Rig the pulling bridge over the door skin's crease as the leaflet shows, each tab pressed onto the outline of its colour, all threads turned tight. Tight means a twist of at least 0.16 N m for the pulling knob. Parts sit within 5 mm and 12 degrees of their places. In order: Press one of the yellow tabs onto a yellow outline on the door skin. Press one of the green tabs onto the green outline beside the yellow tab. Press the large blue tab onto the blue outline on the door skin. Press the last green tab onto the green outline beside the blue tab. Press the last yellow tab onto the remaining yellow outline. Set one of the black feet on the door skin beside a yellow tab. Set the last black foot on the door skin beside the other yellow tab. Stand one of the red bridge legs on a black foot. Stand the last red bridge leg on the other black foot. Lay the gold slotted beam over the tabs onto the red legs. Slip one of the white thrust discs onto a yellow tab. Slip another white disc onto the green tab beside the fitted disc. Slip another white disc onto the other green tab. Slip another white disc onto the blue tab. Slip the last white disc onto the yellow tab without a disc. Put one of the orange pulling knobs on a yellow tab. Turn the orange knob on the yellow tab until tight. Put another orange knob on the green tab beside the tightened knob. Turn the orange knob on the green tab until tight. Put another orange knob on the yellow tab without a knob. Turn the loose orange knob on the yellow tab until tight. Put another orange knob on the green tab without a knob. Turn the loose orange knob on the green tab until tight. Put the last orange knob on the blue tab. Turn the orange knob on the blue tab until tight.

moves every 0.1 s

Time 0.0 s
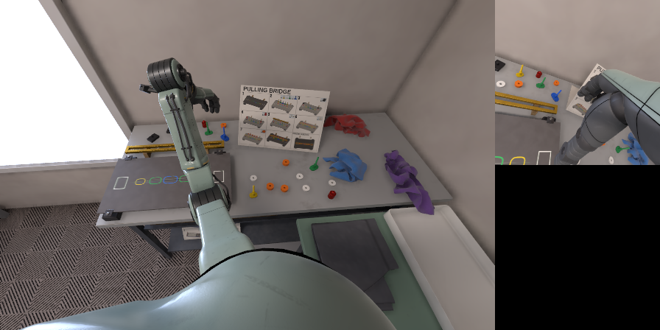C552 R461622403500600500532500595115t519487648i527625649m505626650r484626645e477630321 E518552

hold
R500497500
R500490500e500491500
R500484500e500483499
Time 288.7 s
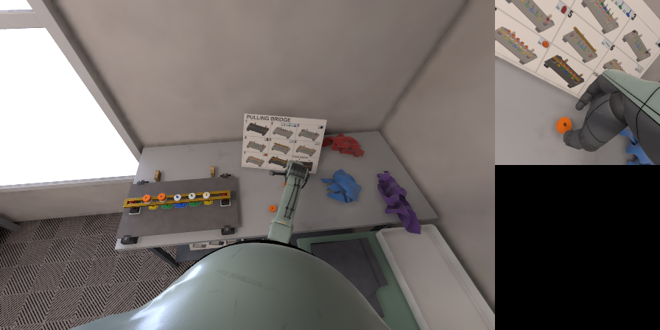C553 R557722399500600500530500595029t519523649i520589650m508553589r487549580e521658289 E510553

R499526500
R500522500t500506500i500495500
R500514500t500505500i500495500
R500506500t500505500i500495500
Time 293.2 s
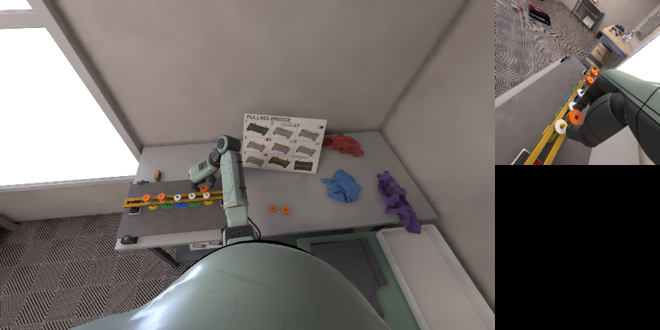C553 R456697372496600501403496478013t520535648i521580650m508554575r487551568e499654299 E510553

R501514500
R500513500
R500510500
R500507500
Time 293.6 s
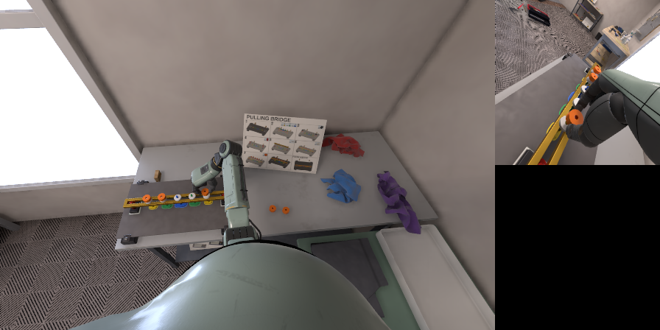C553 R456703372495600501403495478013t520535648i521580650m508554575r487551568e499654298 E510553

R500504500
hold
hold
R500501500500511500500
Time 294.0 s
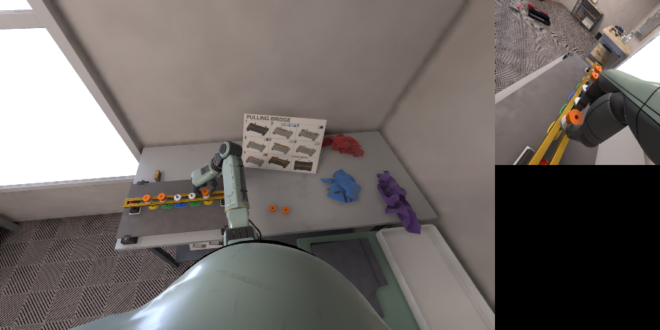C553 R456704372495600501403495478013t520535648i521580650m508554575r487551568e499654298 E510553

R501500499500523500500
R501500499500532500500
R500501499500538500500
R500501499501539500500
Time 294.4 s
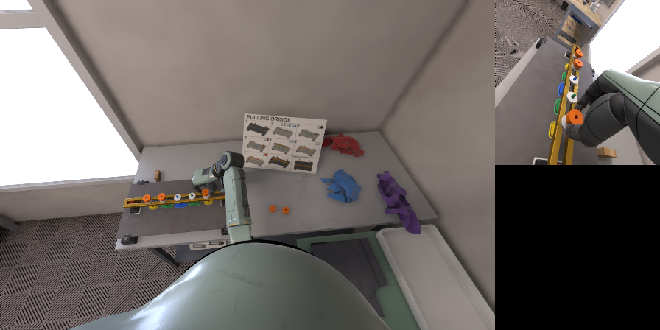C553 R457704371496600502401496516013t520535648i521581650m508554575r487551568e501661284 E510553

R500500499501536500500
R500500499501534500500
R500501499501533500500
R500500499501531500500
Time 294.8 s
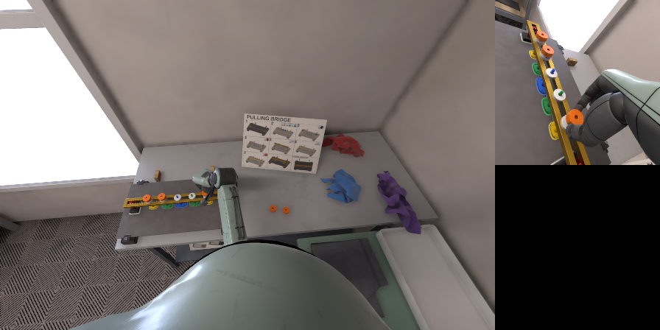C553 R457704371498600504424496565013t520535648i521581650m508554575r487551568e501665269 E510553

R500500499501529500500
R500501499501528500500t502516496r500501500
R500500500501528500500
R500501500500528500500
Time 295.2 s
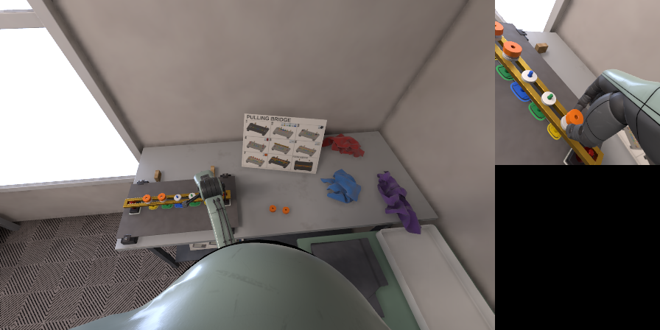C553 R457704371500600505466495594013t520535648i521581650m508554575r487552568e501666262 E510553

R499501500500528499500
R499501500500529499500
R499501500501530500500
R500501500500531500500
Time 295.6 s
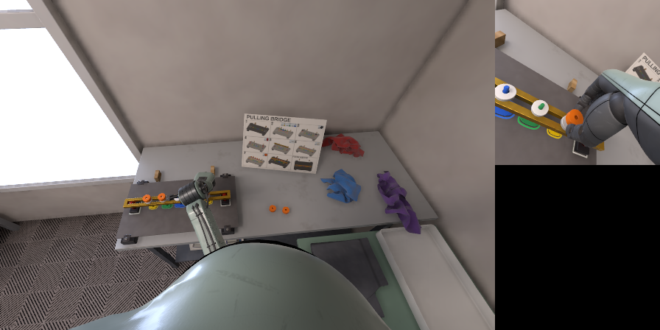C553 R456704371502600505510495599014t520535648i521580650m508554575r487552568e497666263 E510553

R500501500500531499500
R499501500500534499500
R499501500500538500500
R499501501499540500500
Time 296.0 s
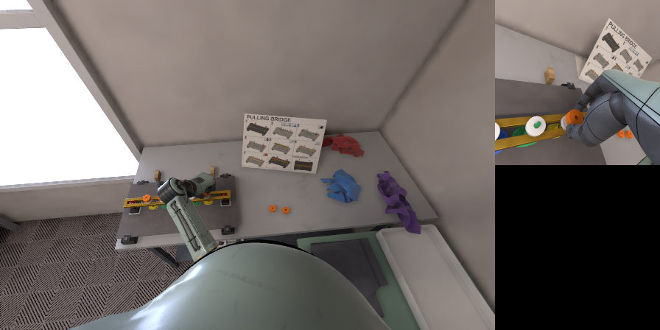C553 R456704371504600504560495580014t520535648i521580650m508554575r487552568e488663272 E510553

R499501501499541499500
R499501501499541499500t502514497i502485496
R499501501499534499500t501505499i501494499
R500500501499524499500t500499500i500501500
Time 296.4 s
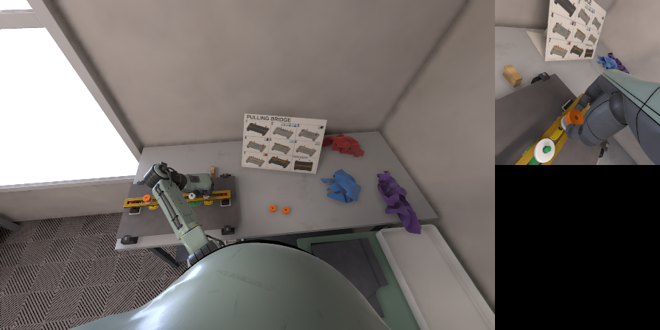C553 R456704371506600500594494533014t520535648i521581650m508554575r487552568e476655287 E510553

R500500500499513500500
Rt500499500
R500500500i500501500
Rt500498500i499502500
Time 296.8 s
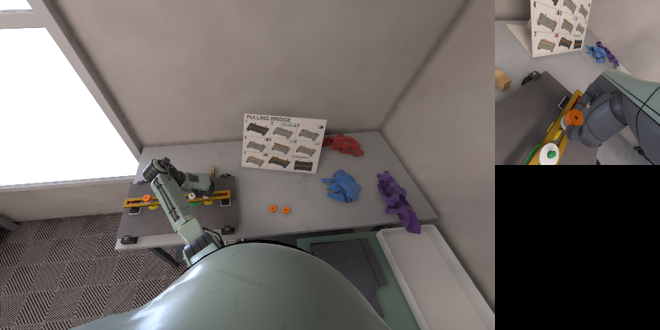C553 R456704371506600499597495522017t520532649i521583650m508554575r487552568e474653291 E510553

Rt500496500i499504500
hold
Rt500497500i500501500m500499505r500498504
R501500500500494502500t500498500i500499500m500499507r500497507
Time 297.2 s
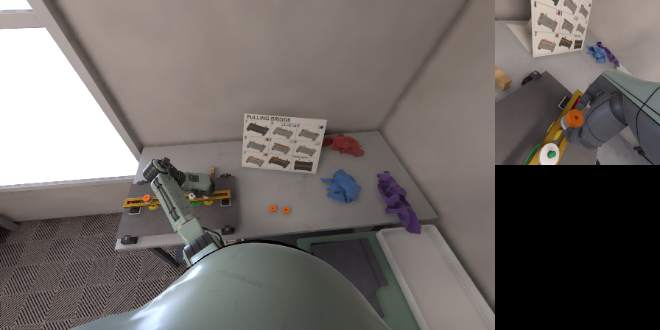C553 R456704371506600499597495522022t520529649i520586650m508554576r487551568e474653291 E510553

R502499500501483505500m500500507r500497508
R503498500500472505500m500500507r500499507
R503498500500463503500m500500503r500500505
R502500500501459501500m499500503
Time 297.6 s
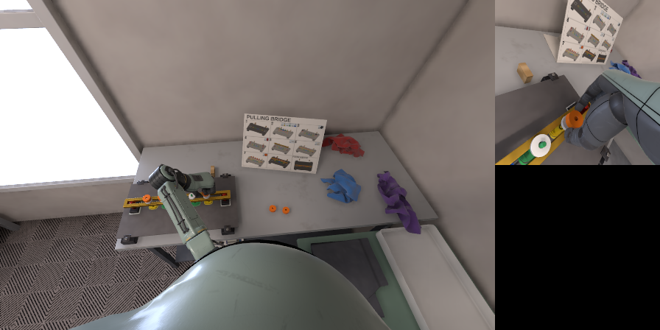C553 R456704371500600499585500552022t520528649i520585650m508553585r487548577e483659281 E510553

R501501500501460500500m499500503r500500502
R500500500500461500500
R500500500500463501500m500500502
R500500500501466501500m500500502
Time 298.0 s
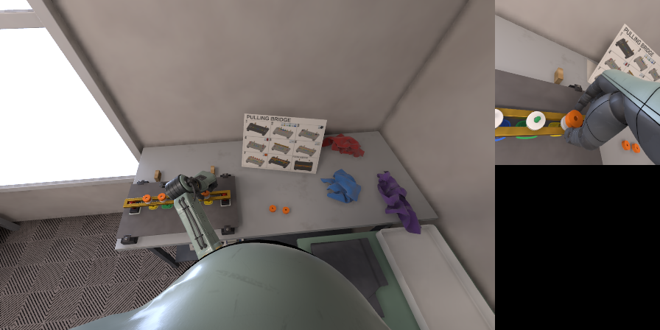C553 R456704371501600499533501594022t520528649i520585650m508553588r487548580e493664269 E510553

R501500500501468501500
R501500500501468501500
R500500501501469501500m500500501
R500500501500470501500
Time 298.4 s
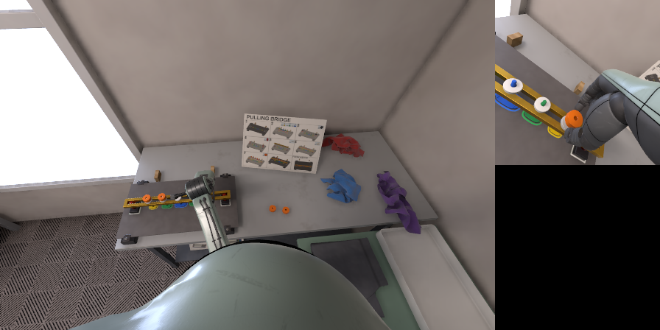C553 R456704371501600500484500599022t520528649i520585650m508553589r487548580e498666265 E510553

R500500501500470501500
R500500500500470501500
R501500500500470501500
R501500500499470500500
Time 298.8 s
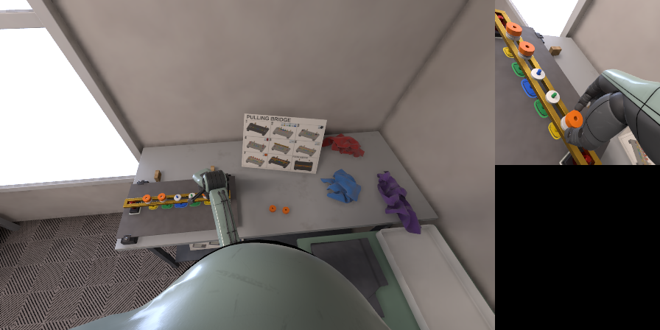C553 R456704371501600500441500581022t520528649i520585650m508553590r487548580e500665268 E510553

R500500501499469500500
R500500501499467501500
R500500501499465501500
R500500500499463500500
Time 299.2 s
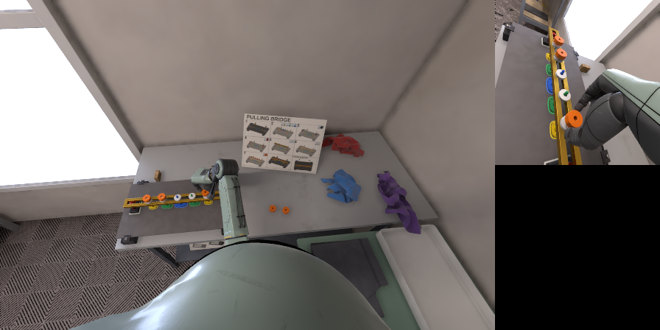C553 R456704371500600501409500542022t520528649i520585650m508553590r487548580e500662280 E510553

R500500500499461500500
R500500500499459500500
R500500501499458500500
R500499501499457500500t500501500i500498500
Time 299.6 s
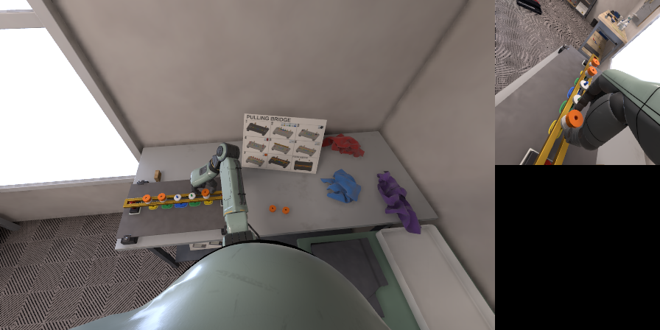C553 R456704371500600501401500488022t520528649i520585650m508553590r487548580e498655297 E510553

R500499500498464500500t500502500i500496499
R499499499498474499500t500500501i500498500
R499499499499485499500t500503500i500496500
Rt500505500i500496500
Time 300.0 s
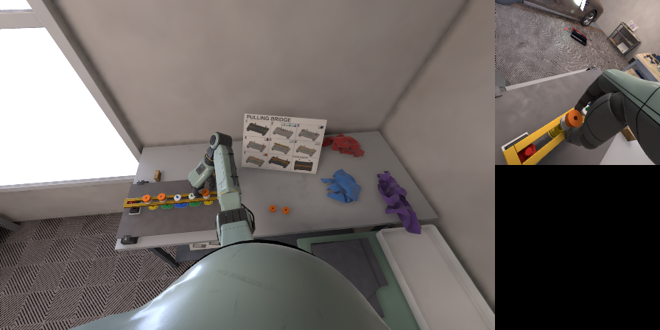C553 R456704371500600500419500442020t520529649i520583650m508553590r487548580e494647309 E510553

Rt500506500i500495500
Rt500501500i500498500
Rt500508498i501491498m500500498r500500498
Rt501515496i502484496m500499496r500500496
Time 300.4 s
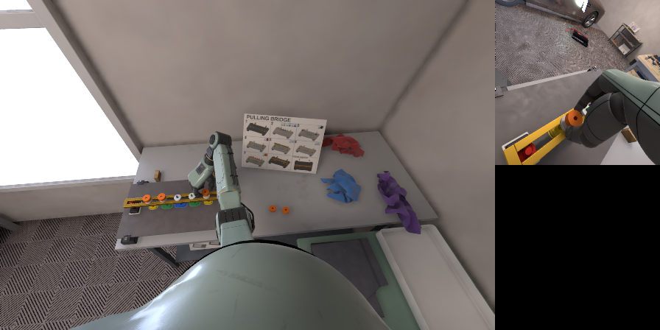C553 R456704371500600500419500442016t519532649i520580650m508553589r487549579e494646309 E510553

Rt502519495i503480494
Rm500500496r500500496
R501500500500508500500t502520494i503480494m500500496r500500497
R501500500500519500500m500500496r500500497
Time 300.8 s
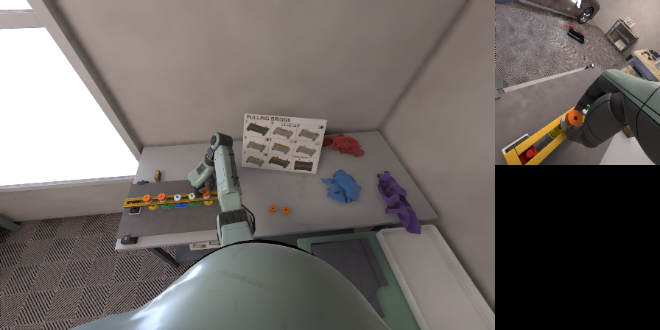C553 R456704371500600499414500449014t519533648i520579650m508552583r487549574e495647308 E510553

R501500499501530500500m500500496r500501497
R501500499501539500500
R501500500500543500500t503519495m500500496r500501497
R501500500500542500500
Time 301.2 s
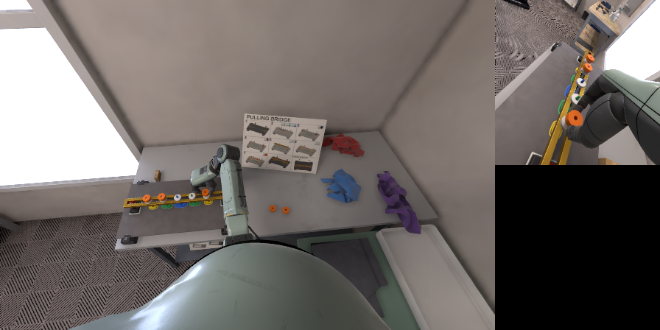C553 R456704372500600499400500507014t518533648i520579650m508552579r487550570e499657293 E510553

R501500500501540500500m500500497r500501497
R500500500501538500500
R500500499501536500500m500501498r500501498
R500500499501535499500
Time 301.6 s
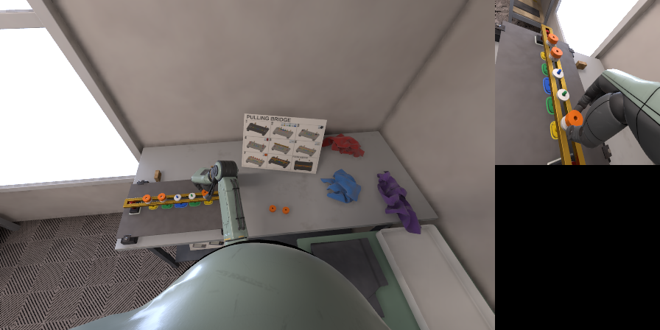C553 R456704371500600499420500560014t518533648i520579650m508553576r487551568e500663277 E510553

R500500500501533499500
R500500500501531500500
R500500499501531500500
R500500499501531499500
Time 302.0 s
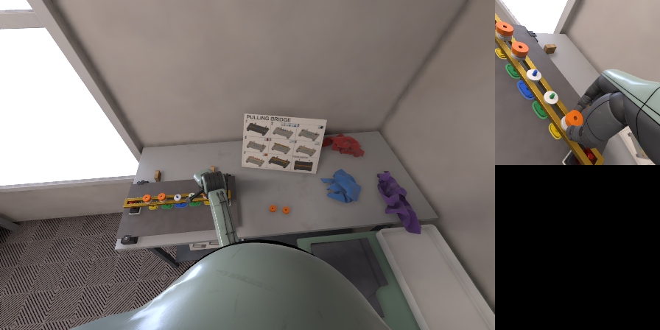C553 R456704371499600500458500591014t518533648i520579650m508553576r487551567e500666267 E510553

R500500500500530499500
R500500500500529499500
R500500499500530499500t505520495m500501500r500501500
R500500500500531499500
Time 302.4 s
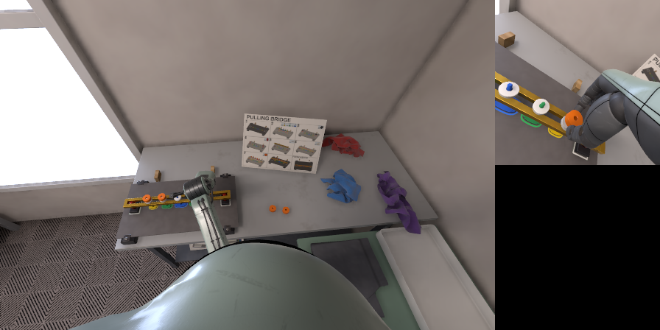C553 R457704371500600500504500600015t519533649i520579650m508554576r487551567e498666265 E510553

R500500500500531499500
R499500499500532499500
R499500500500535499500
R499500500500537499500
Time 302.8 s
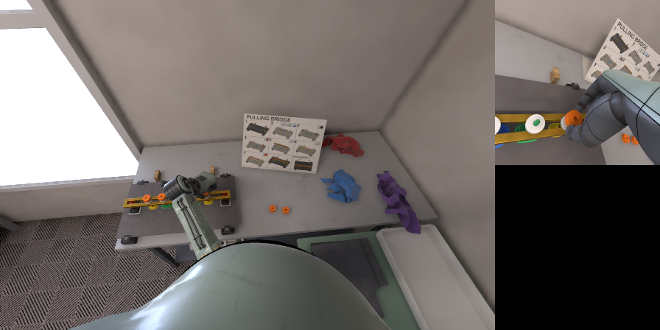C553 R456704371500600500547500588015t520533649i520579650m508554576r487552567e491664271 E510553

R499500500499538499500
R499500500499540499500
R499500500499539499500t502514497i502487497
R499500501499532500500t501504499i501496499
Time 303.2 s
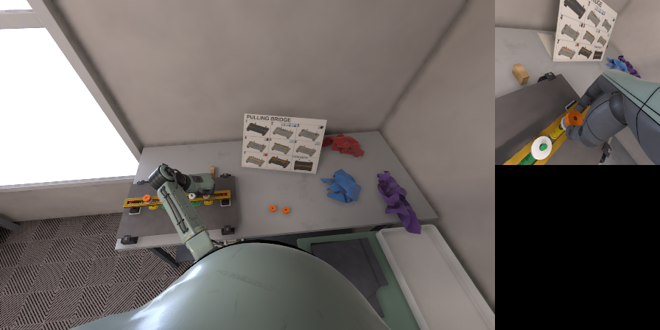C553 R456704371500600501591500541015t519532649i520579650m508554576r487552567e481658283 E510553

R499500501499522500500t501500500i500501500
R500500500499511499500t501499500
Rt501499500
Ri500501500
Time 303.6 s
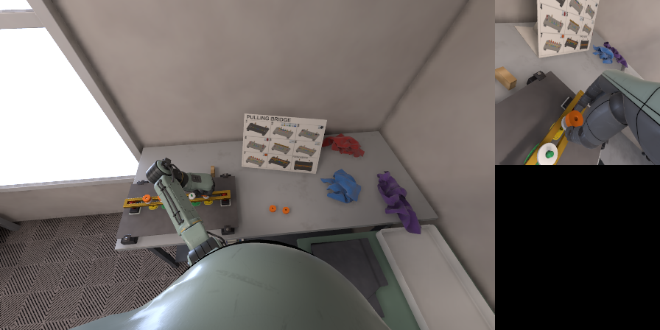C553 R456704371501600501596499527018t519531649i520581650m508554576r487552567e477655288 E510553

Rt500497500i499503500
Rt500495500i499505500
Rt500496500i499503500m500500501r500500501
Ri500501500m500499506r500498505
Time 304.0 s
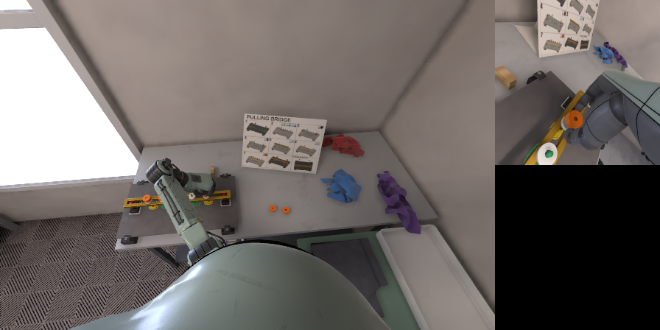C553 R456704371501600500596499528024t519526649i519585650m508554576r487552568e477655288 E510553

R500500500500492501500m500500507r500497508
R500500500500481501500t500501500m500500507r500497508
R501499500500471500500m500501505r500499506
R501499499500463500500m500500503r500500504
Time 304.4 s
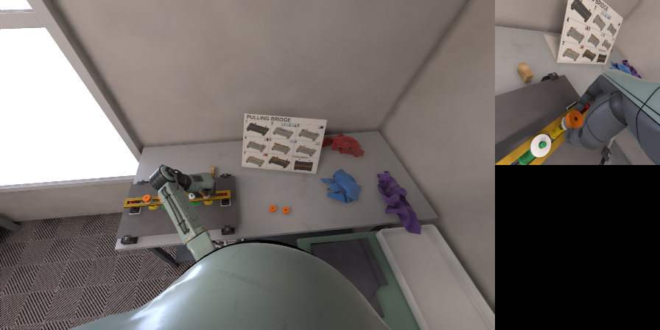C553 R456704371500600499581500558023t519527649i520585650m508554585r487549577e482659282 E510553

R501500500500460500500m500500503r500500503
R500500500501460500500
R500500500501462501500m500500502
R501500500500465501500m500500502
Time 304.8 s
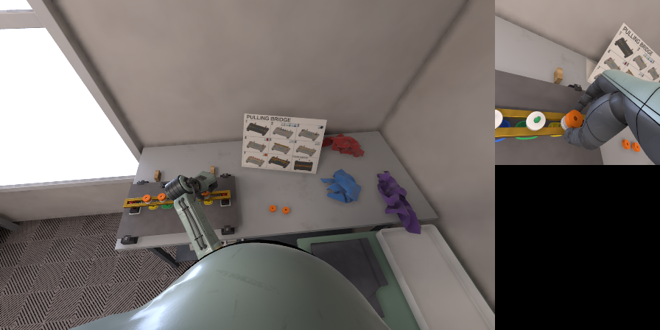C553 R456704371501600499540500591023t519527649i520585650m508554587r487548579e492664270 E510553

R500500500500467501500
R500500501501468501500m500499502
R500500500501469501500
R500500500500470501500
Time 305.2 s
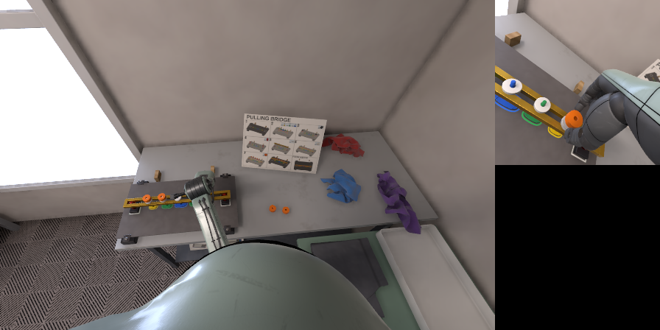C553 R456704371501600500486501599022t519527649i520585650m508553589r487548580e498666265 E510553

R500500500500470501500
R500499501500470501500
R500500501500470501500
R500500501500470501500
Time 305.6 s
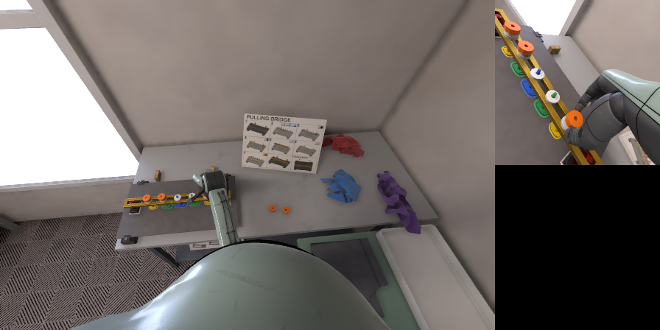C553 R456704371501600500443500582022t519527649i520585650m508552589r487548580e500665268 E510553

R501500501499470501500
R501500501499468501500
R500500500499466500500
R500500500499464500500
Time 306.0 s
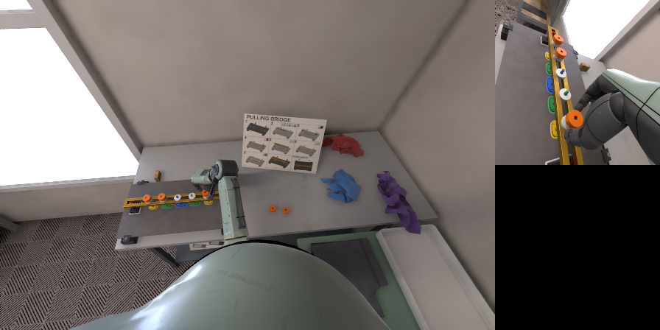C553 R456704371501600500410501543022t519527649i520585650m508552589r487548580e500663278 E510553

R500500501499462500500
R500499501499460500500
R500499500499458500500
R500500500499457500500
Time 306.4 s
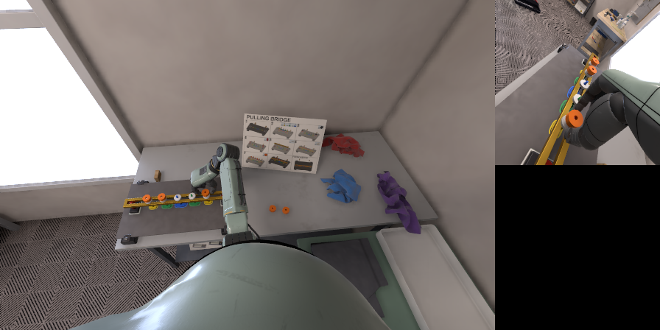C553 R456704371500600501402501481022t519527649i520585650m508552589r487548580e499656295 E510553

R499499500499460500500t500501500i500498500
R499499500498469500500t500505499i500494499m500500499r500500499
R500499500498480499500t500502500i500497500m500500501r500500501
R500499499499491499500t500504500i500495500
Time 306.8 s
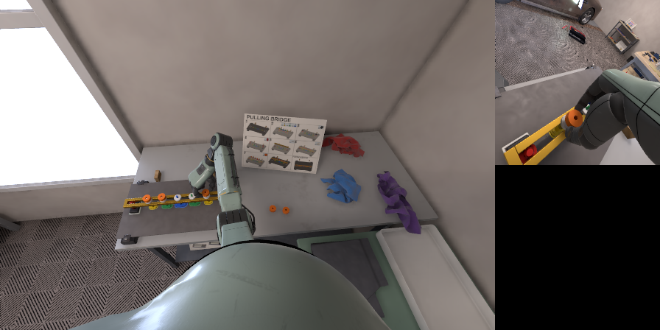C553 R456704371500600500417500444018t519530648i520582650m508552589r487548580e495647308 E510553

R500499499t500503500i500501500r500500501
Rt500504500i500501500
Ri501494499m500500499r500500499
Rt501510497i502486497m500500496r500500496
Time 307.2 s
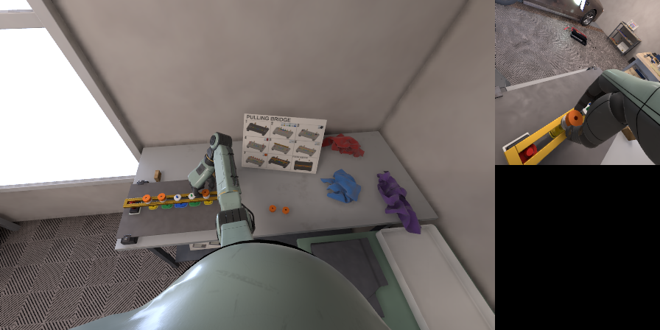C553 R456704371500600500418500443016t519532649i520581650m508552589r487548580e494647309 E510553

Rt502515496i503482496
Rt502515496m500500496r500500496
R501499500500504500500t502516496i502483496m500500496r500500497
R501500500500513500500t502517495i502483495m500500496r500500497
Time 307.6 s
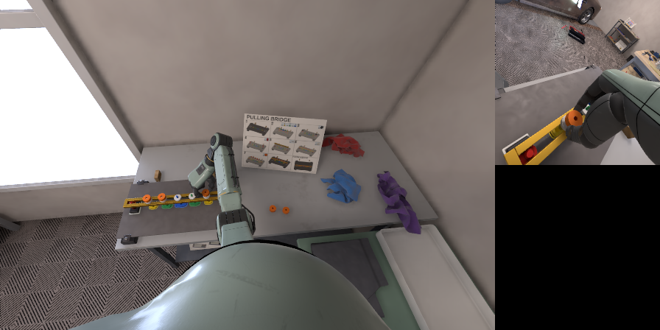C553 R456704371500600499415500448014t519533648i521579650m508553584r487549575e495647308 E510553

R501500500501524500500m500500496r500500497
R501500500501535500500t502518495i503482494m500500496r500501497
R501500500500541500500m500500496r500501497
R501500500500542500500m500500496r500501497
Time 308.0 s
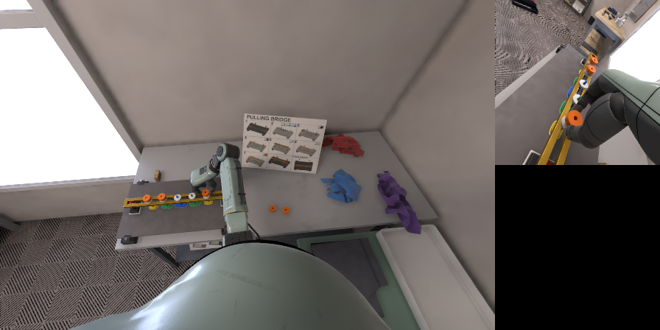C553 R456704372500600499400500500014t519533648i521579650m508553579r487550571e499656295 E510553

R501500500501541500500r500501497
R501500499501539500500m500501498
R500500499501537500500
R500500500501535499500m500501499r499502499
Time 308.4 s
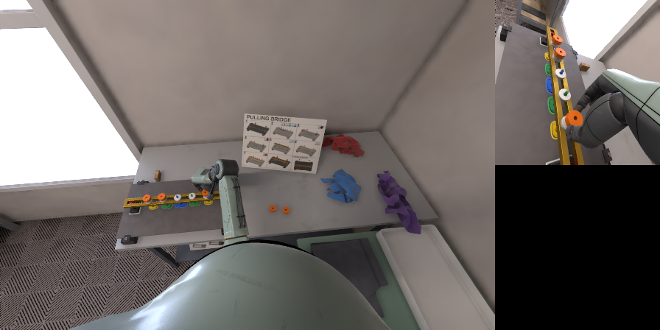C553 R456704371500600499417500556014t519533648i521579650m508554576r487550568e500663278 E510553

R501500499501534499500
R500500499501532500500
R500500499501531500500
R500500499500530499500
